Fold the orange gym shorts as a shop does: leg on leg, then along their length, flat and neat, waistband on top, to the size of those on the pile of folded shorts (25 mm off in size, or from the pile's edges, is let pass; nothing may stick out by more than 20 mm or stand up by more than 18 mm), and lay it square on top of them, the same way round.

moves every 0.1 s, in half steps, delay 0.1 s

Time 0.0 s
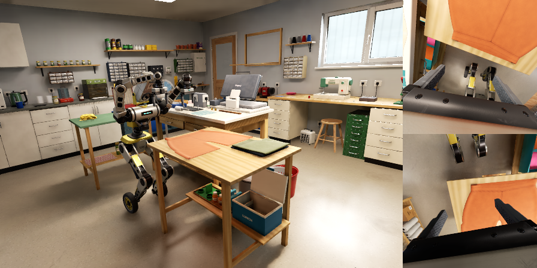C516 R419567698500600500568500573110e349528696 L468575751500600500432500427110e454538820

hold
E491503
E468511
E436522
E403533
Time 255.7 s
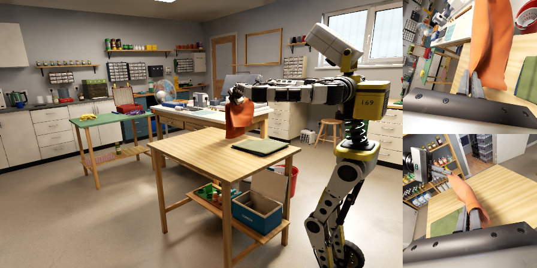C516 R584563681420546461461509592004e681540654 L548563649485555582544578456006e569536533

R499502504500502500500
hold
hold
hold
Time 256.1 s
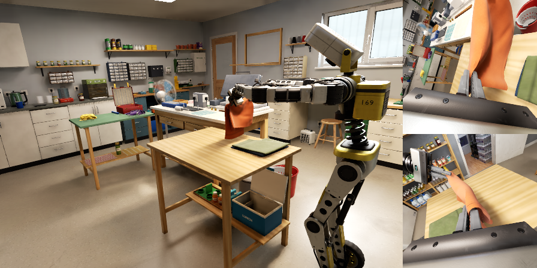C516 R584564682420546462462509592004e681540654 L548564649484555582544578456006e570536533

hold
hold
hold
hold
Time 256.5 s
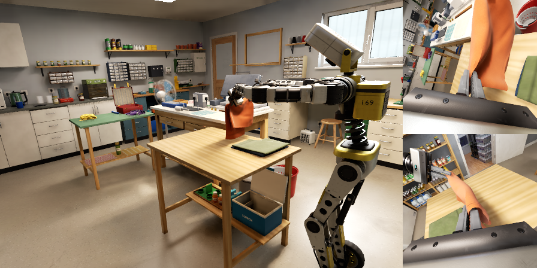C516 R584564682420546462462509592004e681540654 L548564649484555582544578456006e570536533

hold
hold
hold
hold
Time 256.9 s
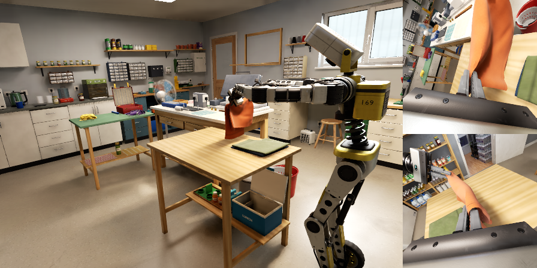C516 R584564682420546462462509592004e681540654 L548564649484555582544578456006e570536533

hold
hold
hold
hold
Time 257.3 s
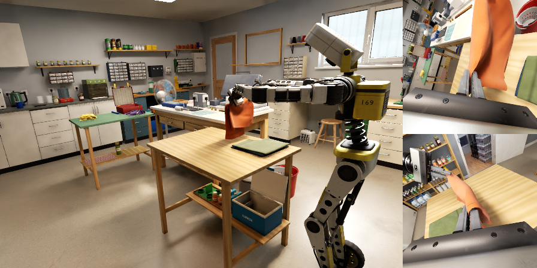C516 R584564682420546462462509592004e681540654 L548564649484555582544578456006e570536533

hold
hold
hold
hold
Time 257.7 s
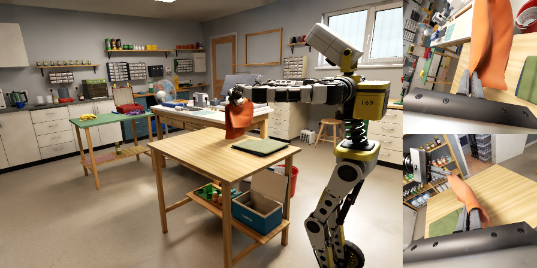C516 R584564682420546462462509592004e681540654 L548564649484555582544578456006e570536533

hold
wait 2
R500500500
R503506497499502504500 L499498501499504504500
R504512493494502508500 L499498501496508507500
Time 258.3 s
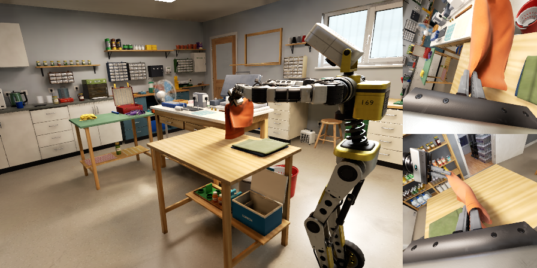C516 R583564681419545462462509592004e682542654 L548564649485555582543579456006e570536533

R509518492491504511500 L499498501494510511500
R510520487491504514500 L496498501494512511500
R509514489494502511500 L497500500497508508500
R507512493 L500504497500504506500
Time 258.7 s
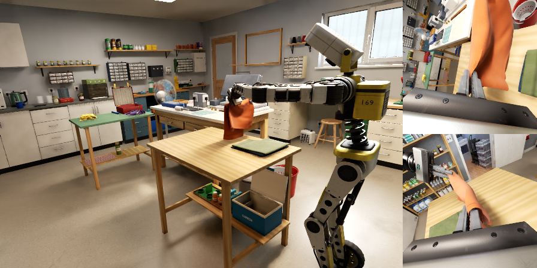C516 R585568679415536462463511592004e690548657 L547564650487557581534579449006e570536535

R506516492499498501500 L504514493
R507524490 L507524487501500501500
R512530489500496500500 L513530485501498501500
R514532486500494500500 L514530483
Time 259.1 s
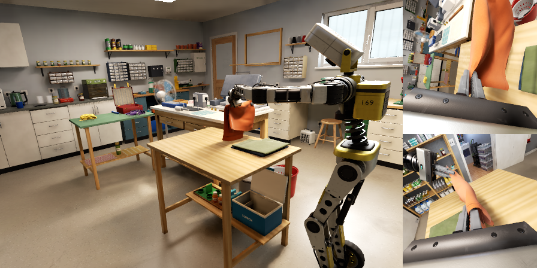C516 R587573677415535460462511592004e692552657 L548568648486557581532580449006e569538532

R513528485501494501500 L514530483501498501500
R512526483501494501500 L515526480
R513524482500494500500 L516524479503500500500
R516522482499494501500 L516524479503500500500
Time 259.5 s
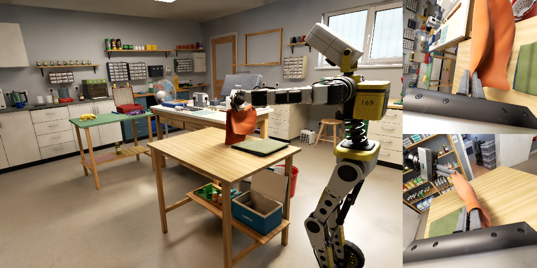C516 R590579674417535456457510590004e695555657 L552574644485556582532581451006e568540527

R516522482500494503500 L516524479501498501500
R517522481500494503500 L516522479
R516520479499494501500 L519522479
R517520481500494500500 L516520479
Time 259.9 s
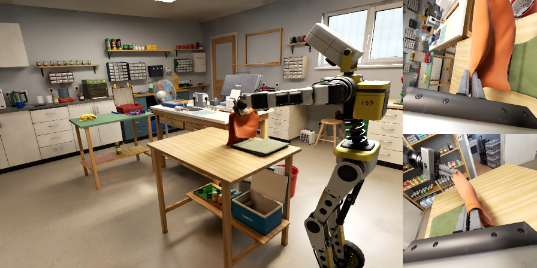C516 R593584669418533453453510588004e699559657 L555580639484555582532582452006e567543522

R517522481501492501500 L517520478500498500500
R516520479500492503500 L517520478
R517518478500494503500 L519520479
R519520479501494501500 L517520478501500499490
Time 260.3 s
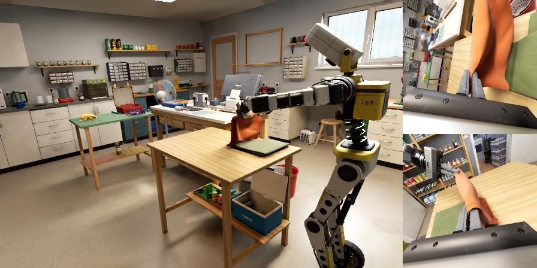C516 R597589665421532448448509585004e703562656 L559584635483555582532582452006e566546517

R519518479501494501500 L519520476e499510479
R517518478500494503500 L519518476501498501500
R517518478500494503500 L519518476500498500500
R517518478500494503500 L519520476
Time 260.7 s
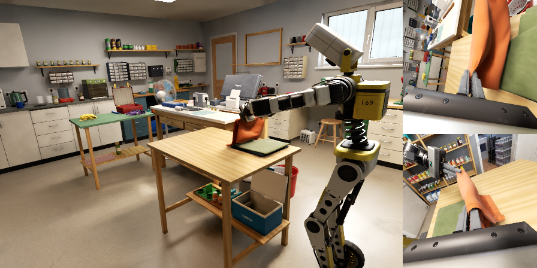C516 R601593660422532445445508583004e707565656 L564589629483554582533582453006e567549512

R517518478500494503500 L519520476
R517520478 L519520476
R519520479500496500500 L517520478500498500500
R519518476501496501500 L517518478
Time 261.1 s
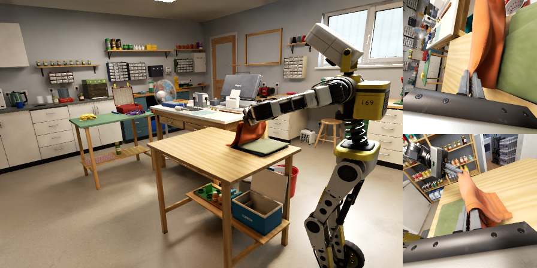C516 R605597655424531443442507581004e711567655 L568593624483554582534582453006e567553508

R519518476501496501500 L519518476
R519518479501496501500 L519518476501500499500
R519518479499496501500 L520518478
R517518478499496501500 L519518476
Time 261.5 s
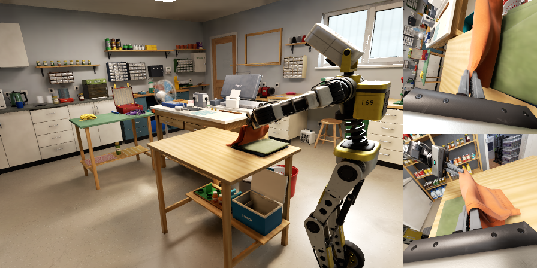C516 R609601650425530441439506579004e715570654 L572597619483554582535582454006e568557503

R519518476501496501500e514502500 L519518476500498500500
R519516476501496501500 L519518476
R520518478501496501500 L519520476499500499500
R519520479501496501500 L519520476500500497500
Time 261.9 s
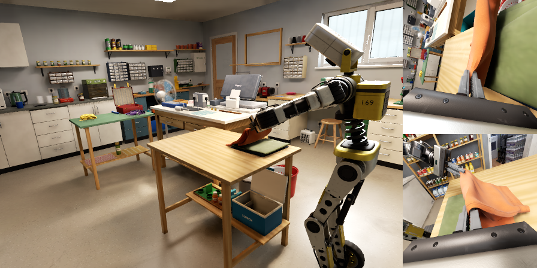C516 R613605645427530439437505578004e719570654 L576601614482554582535581454006e570560499

R517518478500496503500 L520520478
R517518478499496501500 L519518476500498500500
R519518479500496500500 L519518476499498499500
R519518479501496501500 L519520479
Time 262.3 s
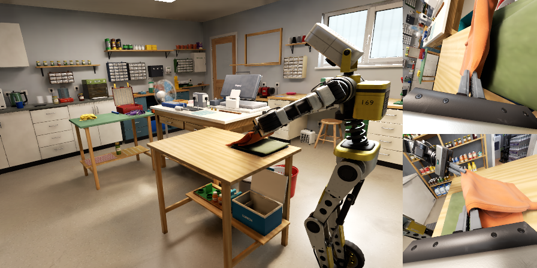C516 R617610641428529437435504576004e722572653 L581606609482555582537581454006e571563495

R519518476 L520520478
R517518478500496500500 L519520476500498497500
R517518478500496500500 L519520476
R517520478500496503500 L517520478
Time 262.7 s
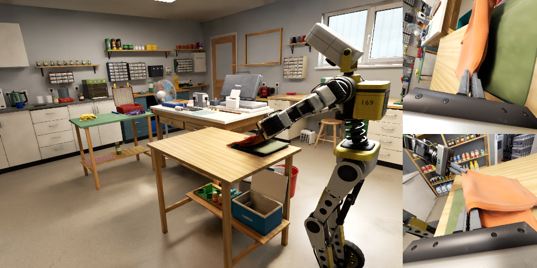C516 R621614636429529435433503574004e725574651 L585610604483555581538580454006e573565491

R519520479500496503500 L517520478499500499500
R519520479501496501500 L517520478500500497500
R516520479500496500500 L517522478500498497500
R516520479500496500500 L517522478500498497500
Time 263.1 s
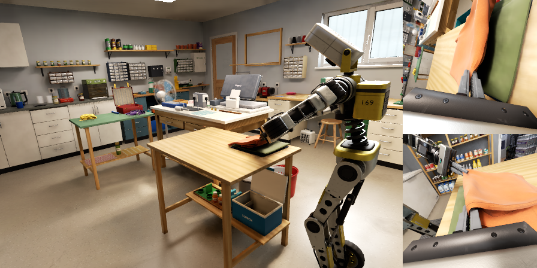C516 R625618631431529434432502573004e728576650 L589615599483556581540579454006e576568487

R516520479500496500500 L517522478500500497500
R517520481501496501500 L517522478499500496500
R516518482 L516520479
R514516483 L516518482500498497500
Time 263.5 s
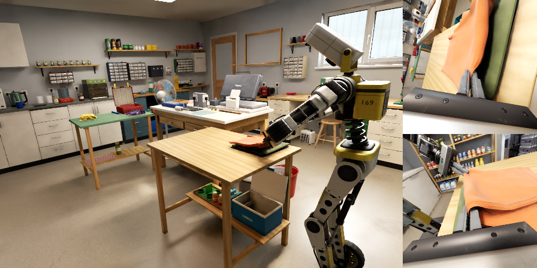C516 R628623627432529432430501571004e730578648 L592620594484557581542578454006e578570484

R512514486501498501500 L513518485501498496500
R510512487 L510516487
R509510489 L509512489500500497500
R507510490501500499500 L507510490500500497500
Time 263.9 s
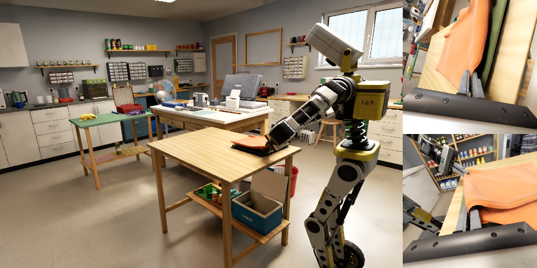C516 R630626624432529432429500571004e731579647 L595624591485556581544577454006e580571482

R506508492 L506508492500500497500
R504506493 L503506494
hold
hold
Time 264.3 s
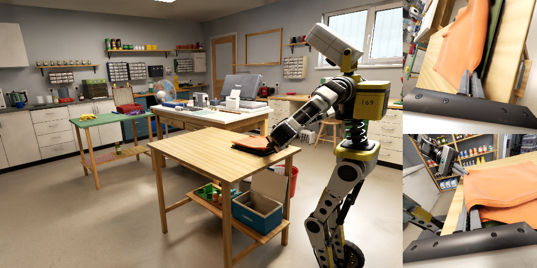C516 R631626623432529433430499571005e732579647 L596625590485556581545577455006e580572481

hold
R503506497 L501502499
R503506494 L503502494
R504506493 L504502493
R506508492 L503502492
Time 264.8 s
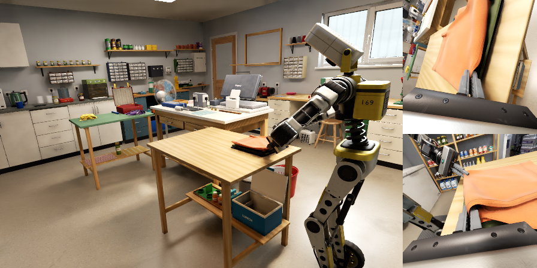C516 R632627622432529433430499571005e733579647 L597625589485556581545577455006e581572480

R506508492 L503502492
R506508492 L503502494
L501502496
hold
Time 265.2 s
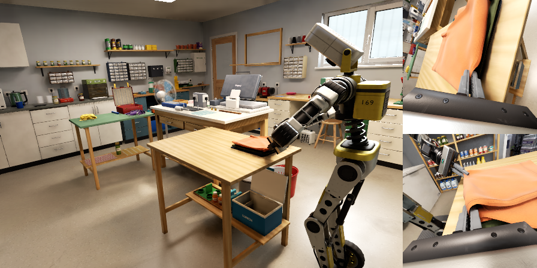C516 R632627621432529433430499571005e733579646 L597626588485556581545577455006e581572479

hold
hold
R500500500500500500500
hold
hold
hold
R500500500500500500500
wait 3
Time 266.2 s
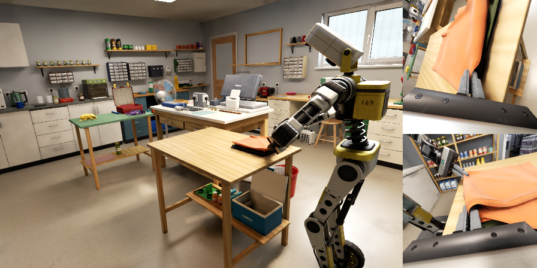C516 R632627621431528433430499571004e733579646 L597626588485556581545577455006e581572479

R500502500500500500514
hold
hold
hold
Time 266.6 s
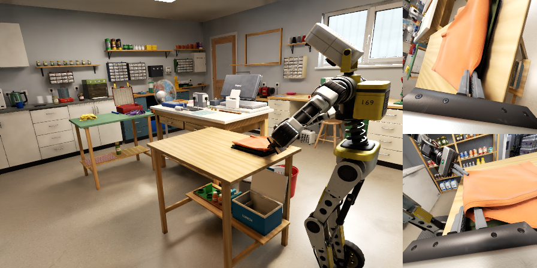C516 R632627621431528433430499571018e734579646 L597626588485556581545577455006e581572479

hold
hold
hold
hold
hold
hold
hold
hold
hold
hold
R500500500
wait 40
R506504503500500497500
R511506506501498496500
R514504509
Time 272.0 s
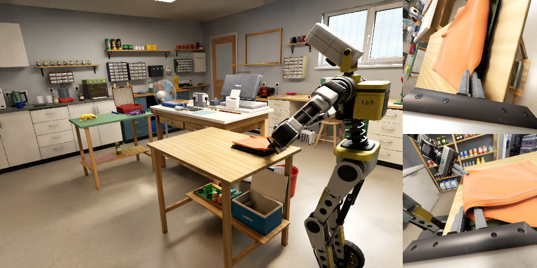C516 R633627622432529433429499571019e734579646 L597626588485556581545577455006e581572479

R515502513
R518502516
R518500519
R518500519
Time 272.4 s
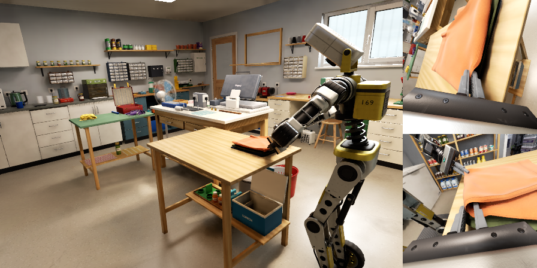C516 R637627625432529433429499571018e736577647 L597626588485556581545577455006e581572479

R519500517 L500502500499500499518
R518498516
R515498516
R514498514
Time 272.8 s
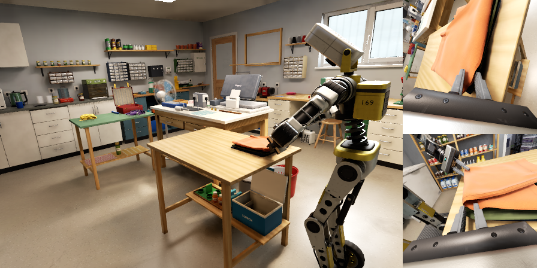C516 R641627629432530433429499571018e738576647 L597626588486557581545576454024e581571479

R514498514
R512498513
R510498510 L501500499
L502500493
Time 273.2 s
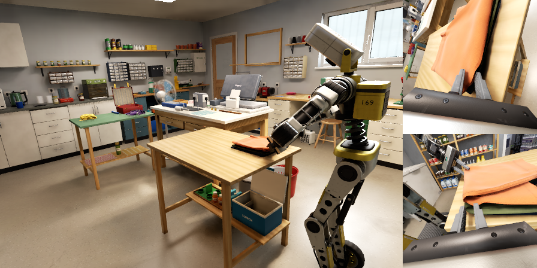C516 R643626631432530433429499571018e740575647 L597626588486557581545576454024e581571479

L500498489
L503498486
L503500483
L503500480
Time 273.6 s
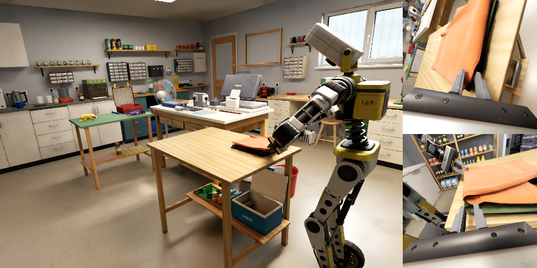C516 R643626632432530433429499571018e740575647 L598626584486557581545576454024e582570476

L505498479
L505498479
L503498477
L503498477
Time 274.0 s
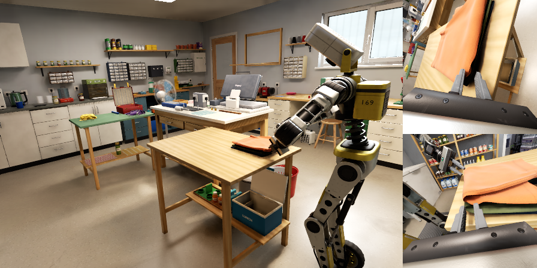C516 R643626632432530433429499571018e740575647 L599625580486557581545576454024e583568472

L505498479
L503500480
L502500482
L505498485
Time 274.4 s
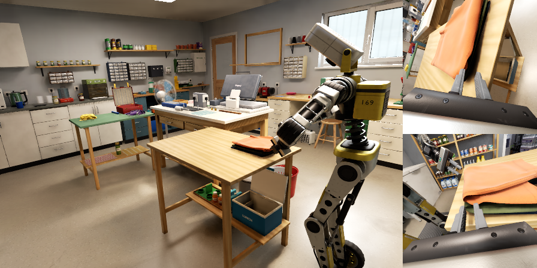C516 R643626632432530433429499571018e740575647 L599625575486557581545576454024e584565469

L503498489
L500500494
hold
hold
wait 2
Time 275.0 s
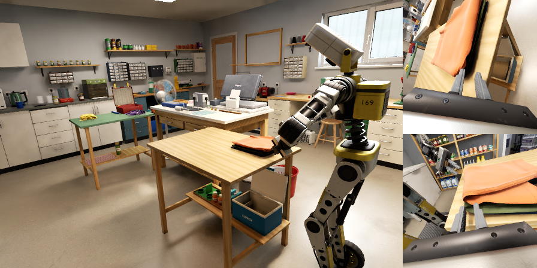C516 R643626632432530433429499571018e740575647 L600625574486557581545576454024e584564467

R500502500
hold
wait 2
R500498500503498500500
R500496500506496500500
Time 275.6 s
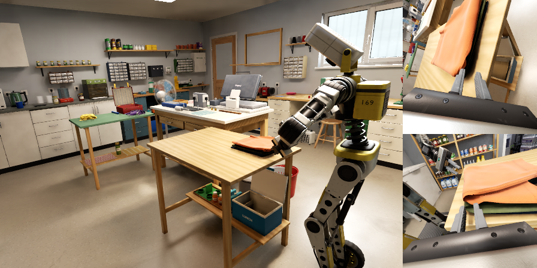C516 R643626632433530432429499570018e740575647 L600625574486557581545576454024e584564467

R501492499508492500500
R501490499510488499503
R501488499513486499500
R500486500517484500504
